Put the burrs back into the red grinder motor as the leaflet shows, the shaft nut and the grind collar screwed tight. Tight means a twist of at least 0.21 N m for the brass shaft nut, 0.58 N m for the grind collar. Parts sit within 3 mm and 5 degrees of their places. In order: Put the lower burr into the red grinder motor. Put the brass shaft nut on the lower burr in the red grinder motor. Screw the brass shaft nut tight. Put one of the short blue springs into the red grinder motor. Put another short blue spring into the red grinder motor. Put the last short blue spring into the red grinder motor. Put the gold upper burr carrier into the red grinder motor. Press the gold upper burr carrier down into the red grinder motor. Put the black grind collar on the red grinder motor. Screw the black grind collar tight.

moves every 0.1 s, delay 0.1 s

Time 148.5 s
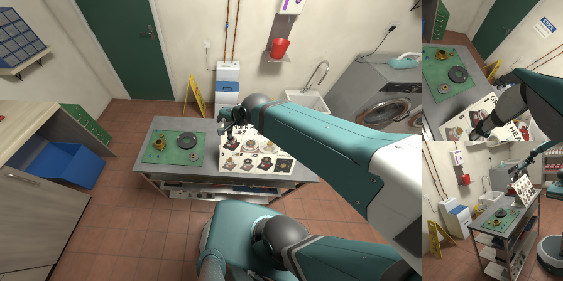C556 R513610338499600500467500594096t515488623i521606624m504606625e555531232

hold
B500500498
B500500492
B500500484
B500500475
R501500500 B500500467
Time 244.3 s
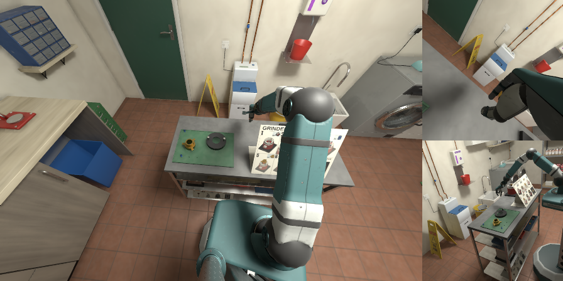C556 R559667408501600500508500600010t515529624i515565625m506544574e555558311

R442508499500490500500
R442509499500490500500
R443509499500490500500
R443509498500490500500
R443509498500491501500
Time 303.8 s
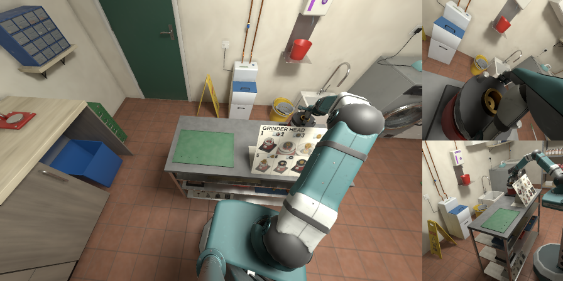C556 R641660399500600500554500584096t516475616i522616617m504615621e587566307

hold
hold
R500500499
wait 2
Rt500504502i499488505m501491502
Rt499501501i500496502m500497501
Rt499499499i500501499m500501499
Rt501497498i500503498m500503498
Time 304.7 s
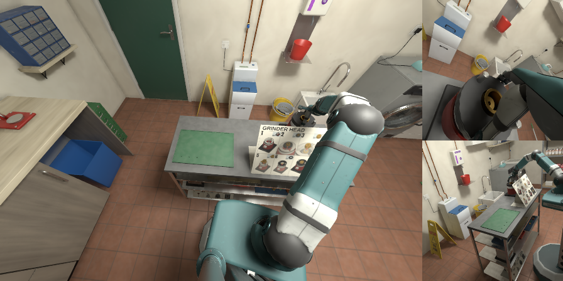C556 R641660399500600499554501584096t516475616i522617617m504616621e587566307

Rt500496497i500504496m500504496
Rt497490489i499511490m500515486
Rt499492491m500512489
Rt500496495i500507495m500508493
Rt500499499i500502499
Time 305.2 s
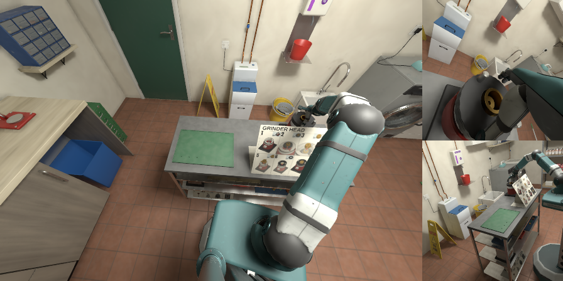C556 R641660399500600499554501584096t515465607i521628608m504629609e587566307

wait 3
R500499500
R500490500
R500480500
R501471502
R503470506
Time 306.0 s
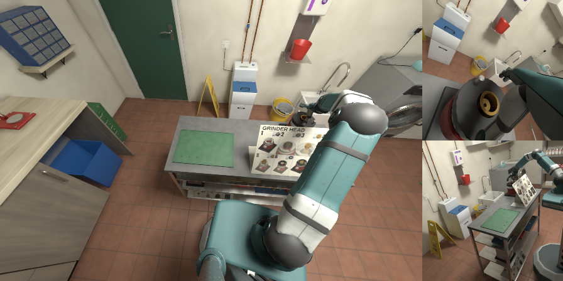C556 R641655399500600500554500584096t515464606i521630607m504631608e586564306

R508476516499500501500
R512486524497500502500
R512493525497500502500
R509496520498499501500
R505497511
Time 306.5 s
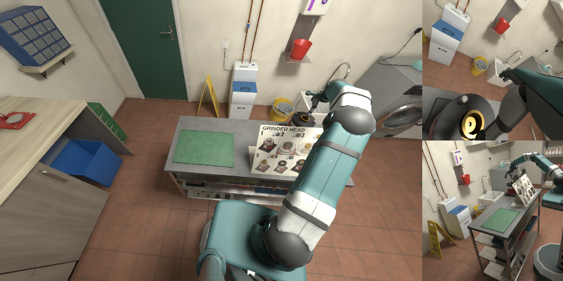C556 R646646408497600496554505584096t515464606i521630607m504631608e588570309

R502498505500500500500
hold
R500500500
hold
Rt513508506i501502499m500501500
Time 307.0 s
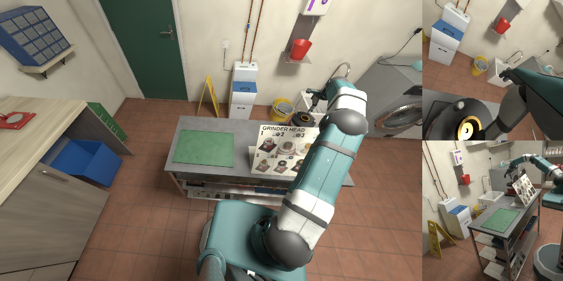C556 R647645410497600496553505584096t515464606i521630607m504631608e590575312

Rt546536510i502505497m500503501
Rt564570499i504508495m500514499
Rt551596476i504510492m500520494
Rt507600461i503506495m500516494
Rt476573467i502504496
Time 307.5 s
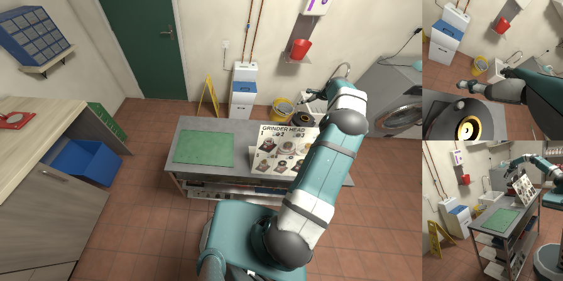C556 R647645410497600496553505584082t587548599i525640600m504649604e590575312

Rt477534484i501502498
Rt486508499i497493508m500494507
Rt493490510i491464526m499460523
Rt486475514i490432529m500412511
Rt476463509i494422516m502405472
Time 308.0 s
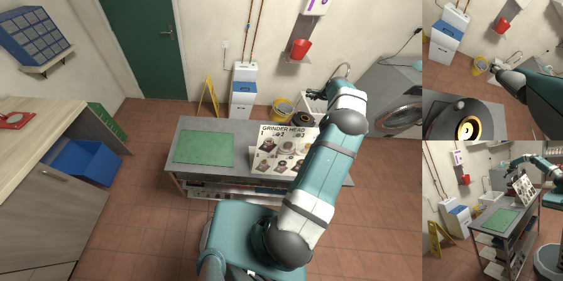C556 R647645410497600496553505584015t559593583i520620617m503626621e589575312

Rt466457495i500442501m503439452
Rt475470492m502479465
Rt486484494i501490498
Rt495496496i500496499m500498494
R500501500t497496498
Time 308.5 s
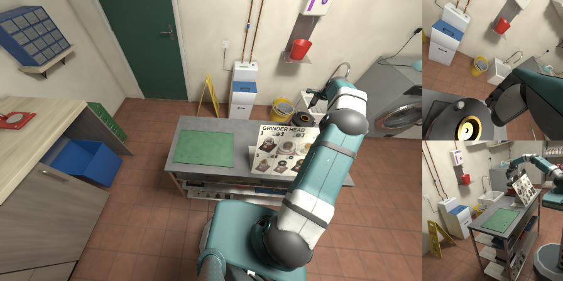C556 R647645410497600496553505584000t523547581i517550625m506544578e589574312

R501510499t498498499m500500497
R503520499t499498500
R503524499
R502522499
R502515498500501500500
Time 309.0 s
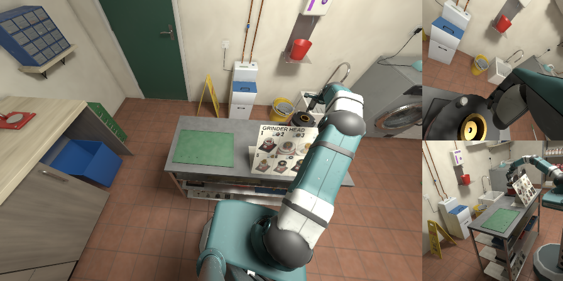C556 R647652410497600496553505584000t521544580i517548624m506544575e590577313

R505508496
R513504488500503500500i500499500
R521504477500505500500i500499500
R519504466500505500500
R511504461499504500500i499504501
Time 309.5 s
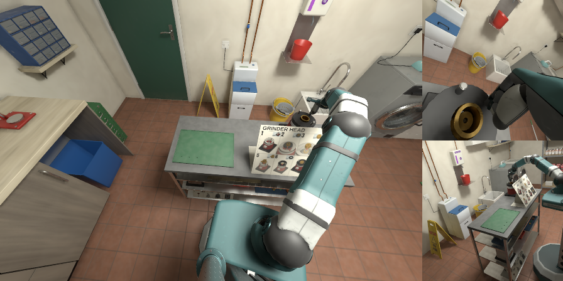C556 R653655404497600497557504582000t521544580i518545623m506544575e592576311

R497504460499503500500
R485504462
R473504468499499501500i499504501
R464504478499497501500
R460504492499495501500
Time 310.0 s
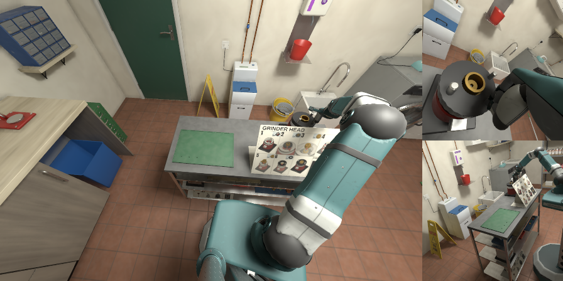C556 R647655387498600497559504580000t521544580i517547624m506544575e589561302

R459504504499494501500i499504501
R463504517499493501500
R468504527499493501500i499505502
R478504535499494501500
R489504540499495501500i499504501
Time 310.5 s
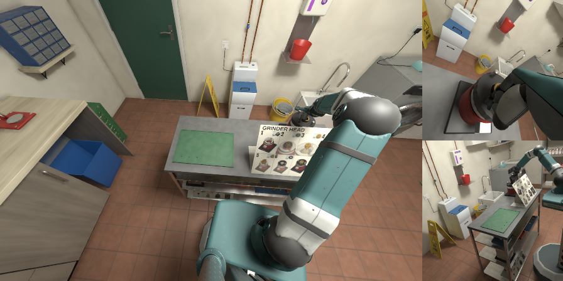C556 R630655393498600497551504586000t521544580i517548625m506544575e582556302

R502505541i500502501
R514505539i500501500
R525504531500501500500
R534504522500503500500i499505502
R539503508500504500500i499505502
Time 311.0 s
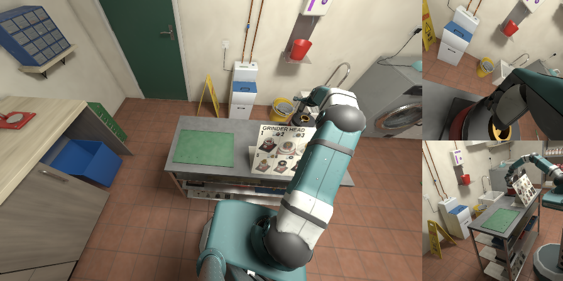C556 R636656411497600495549506587000t521544580i518544623m506544575e585571312

R541503496501505500500i499506502
R538504483501506500500i499507502
R533504472500506500500i499507502
R522505463500505500500
R510505458499505500500i498507502
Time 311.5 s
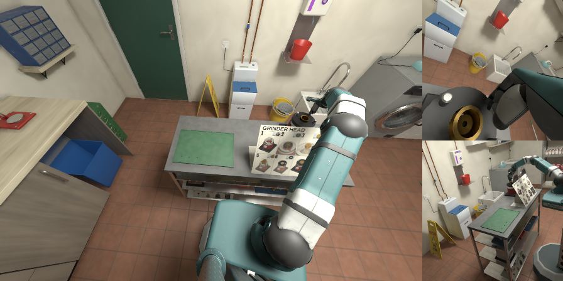C556 R653655405497600496557505582000t521544580i517549625m506544575e593578312

R497506457i498507502
R485506460i499504501
R474507468i499500500
R464507477499498501500i500495499
R458507490498495501500i501494499
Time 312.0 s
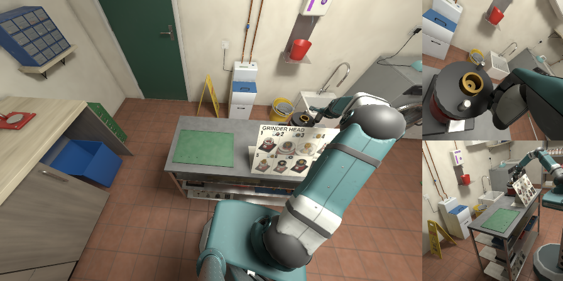C556 R648655387498600498560503580000t521544580i515559627m506544575e589561302

R457507502498493501500i501494499
R461507516498493501500i501495499
R466506526498493501500i501494498
R476506534498494501500i501493498
R486505540499495501500
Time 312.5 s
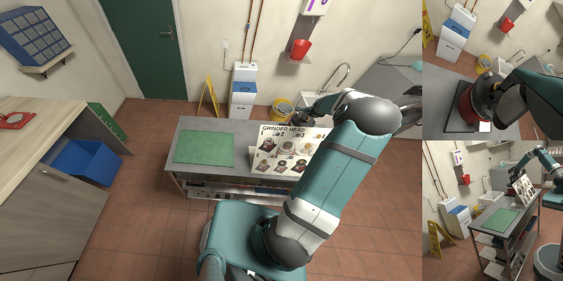C556 R630656392498600496551504586000t521544580i517548624m506544575e582556302

R500504541i501496499
R512503539i500501500
R524503532500501500500
R533503524500502500500i500501500
R539503510500504500500i499502501
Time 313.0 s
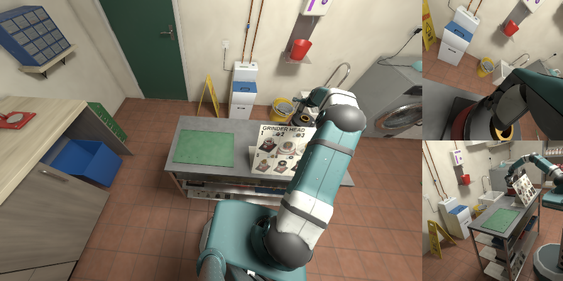C556 R635656410497600495549506587000t521543581i518542622m506544574e585570312

R542503498501505500500i499503501
R539503484501506500500
R534503474500506500500i499503501
R523503465500506500500i499503501
R512504459500505500500i499504501
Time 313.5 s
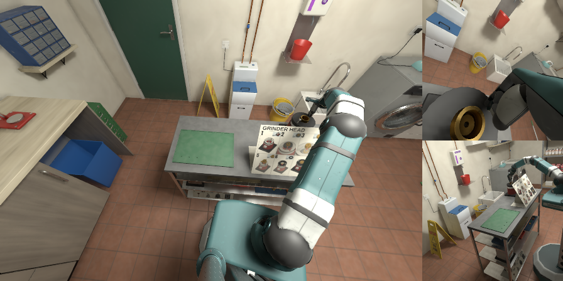C556 R653656406497600496557505582000t521543580i518544623m506544574e593579313

R499504457i499504501
R488504459499502500500i499505502
R476504467499500500500
R467504475499498501500i499505502
R460505488499495501500i499504501
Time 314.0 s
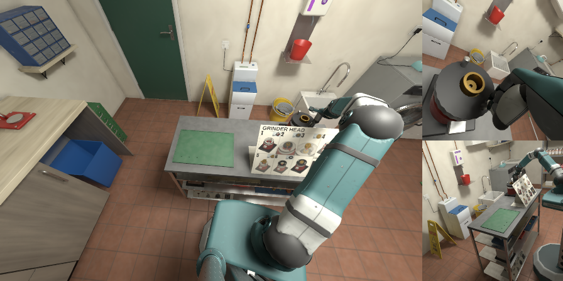C556 R648656388498600497560503580000t521544580i517548625m506544574e590562302

R458505500498494501500
R460506513498493501500
R466506524499493501500i499500500
R475506533499493501500
R485506539499494500500i500499500
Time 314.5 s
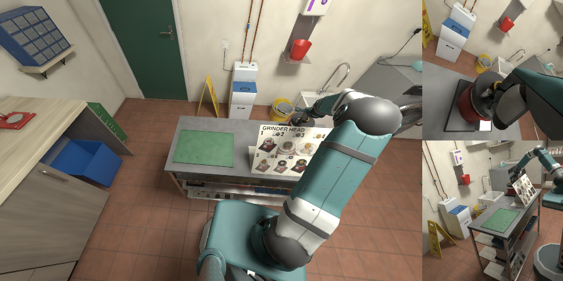C556 R631656392498600497551504586000t521544580i517550625m506544574e582556302

R497506541i499501500
R507506540
R521505534499500500500i499501500
R532504524500502500500
R539504512500504500500i499504501
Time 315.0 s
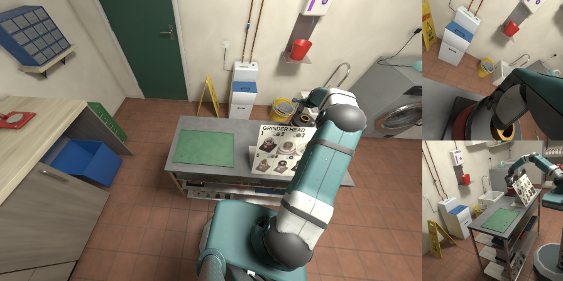C556 R635657410498600495548505588000t521544580i518544623m506544574e585570312

R542504500500506500500
R540504486500506500500
R535504475500506500500i498508502
R524504466500506500500
R513503461500505500500i499506502
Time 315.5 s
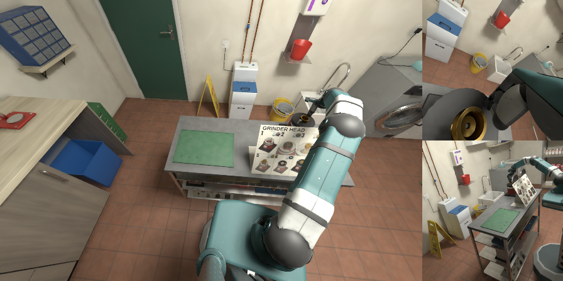C556 R653657406497600496557505582000t521544580i518546624m506544574e593579313

R503501465i498506502
R495498474499501500500
R495498486
R498498494
Ri500497499
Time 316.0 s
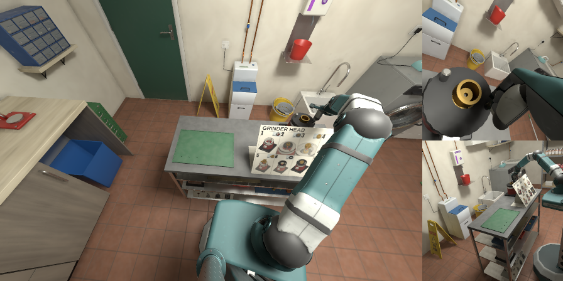C556 R653656394497600496560505580000t521544580i516554626m506544574e592567305

Ri500496499
Ri500495499
R500499497i501495498
R499500495i501494498
R498499494
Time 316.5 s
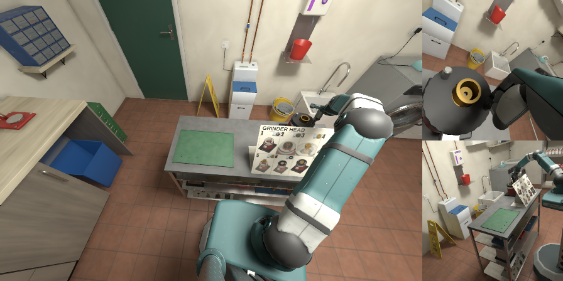C556 R653656393497600496560505580000t521544580i517551625m506544574e592567305

R497500494i500495499
R496500494
R496500494i501495499
R496499495
R496500495i501495498
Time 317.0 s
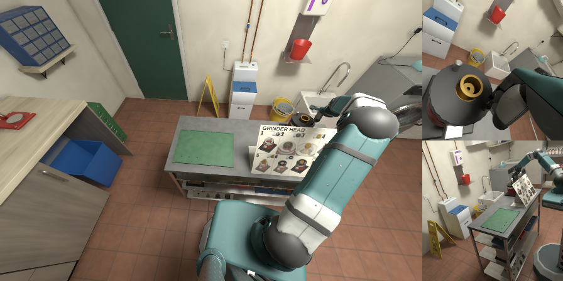C556 R651656390497600496560505580000t521544580i517549625m506544574e591564303

R495500495i500497499
R495499495i500499500
R494499495
R494500495i500497499
R494500495
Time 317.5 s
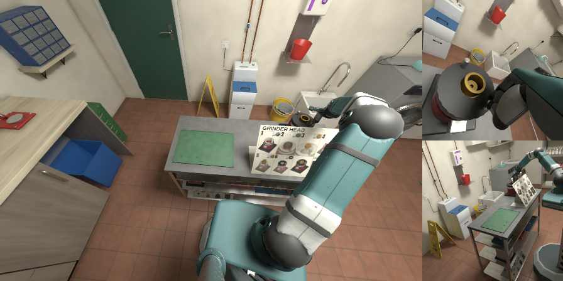C556 R649656388497600496560505580000t521544580i517550625m506544574e589562302

R494500496i501494498
R493501496
R492501496
R491501496499499500500i501491497
R491501496
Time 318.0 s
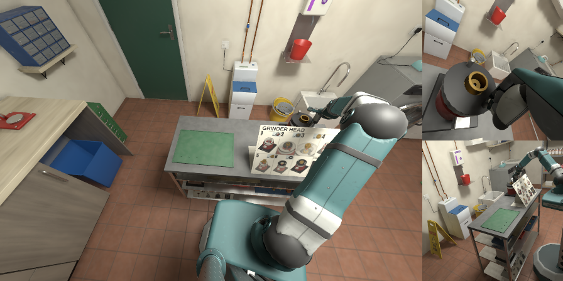C556 R647656387497600497559504580000t521544580i516555626m506544574e588560301

R491501497
R490501497i502487496
R489502497499499500500i502484495
R489502497i503482495
R489502497499499501500i503480494
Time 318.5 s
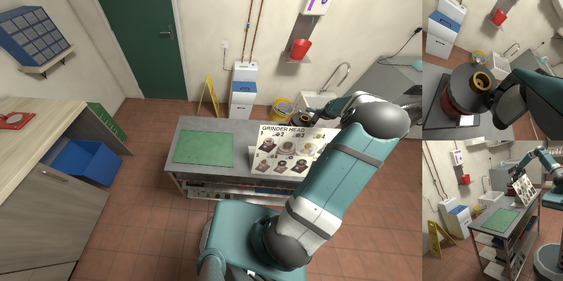C556 R644656386498600497558504581000t521544580i515559627m506544574e586558300

R488502497499499501500i504478493
R487502497i504477493
R491500497500499500500i503480492
R494499501500499500500i500499500
R494501502i499502501
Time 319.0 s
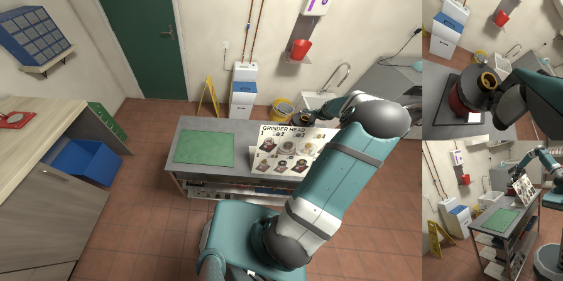C556 R640656386497600496557505582000t521543581i520541622m506544574e585557300

R493500502500499500500i498505502
R494499501i499503501
R494500502500499500500i499503501
R494501503
R494500503500499500500
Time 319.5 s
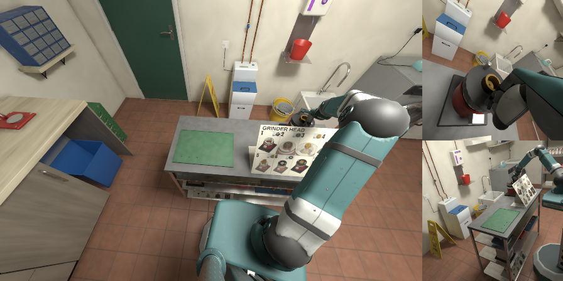C556 R637656387497600496556505583000t521544580i517547624m506544574e584556300

R494500503500499500500
R495500503500498500500
R495500503
R495500504500499500500
R495500504500499500500
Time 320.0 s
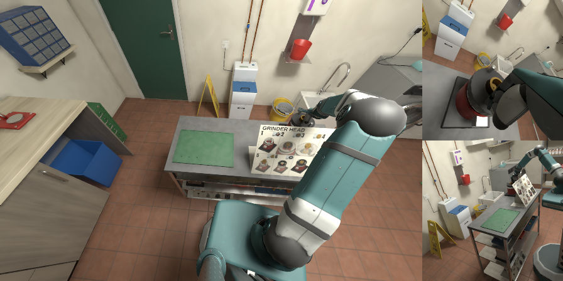C556 R634656388497600496554505584000t521544580i517547624m506544574e583556300

R495500504
R495500504500499500500
R495500504500499500500
R496500505500499500500
R497500504500499500500
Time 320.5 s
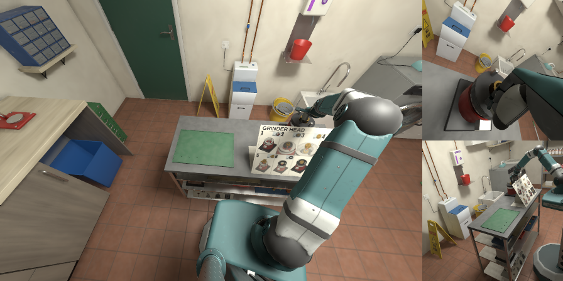C556 R632656390497600496552505585000t521544580i517547624m506544574e582556301

R498500502
hold
hold
hold
R500489500
R500478500
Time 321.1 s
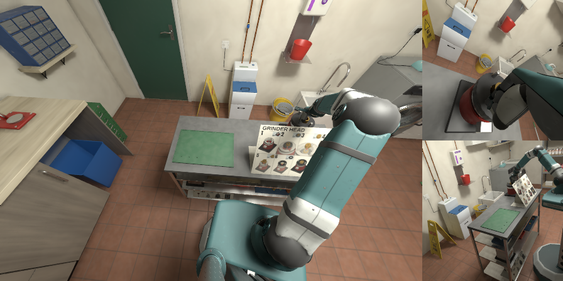C556 R631656391497600496552505585000t521544580i517547624m506544574e582557302

R500473500
R500477500
R500487500
hold
R500499500
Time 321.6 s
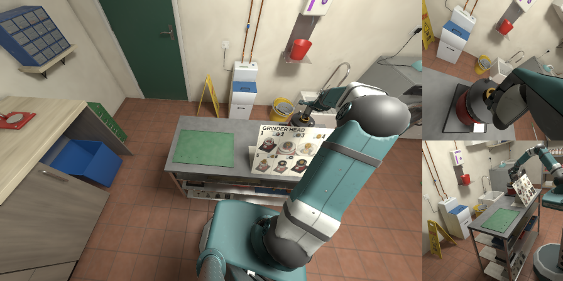C556 R631646391498600496552505585000t521544580i517547624m506544574e580553299

hold
R502499502
R513497509500501500500
R525495518500502500500
R534493526500502500500
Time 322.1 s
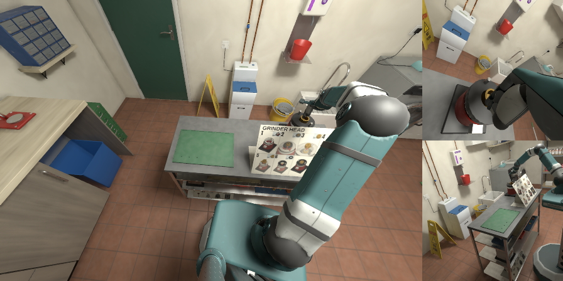C556 R633645392498600496552505585000t521544580i517547624m506544574e581554300

R536493528500502500500
R532501524500502500500
R525512518501502500500
R514524510
R505530504
